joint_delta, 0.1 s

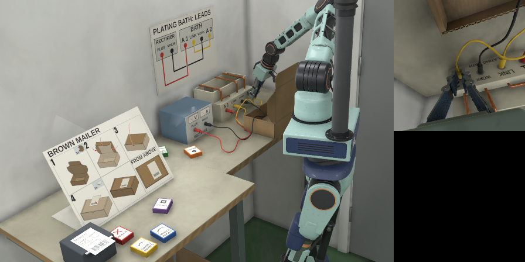R joints 94 60 47 96 -52 23 -6, 400 -505 68, 43 -16 -89, 33 94 -1, 12. Torso joints 438. Base. Camera -263 1685 993, 37 -82 -43, -93 -37 -8

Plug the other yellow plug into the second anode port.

R500500499501499498500522 B500500500
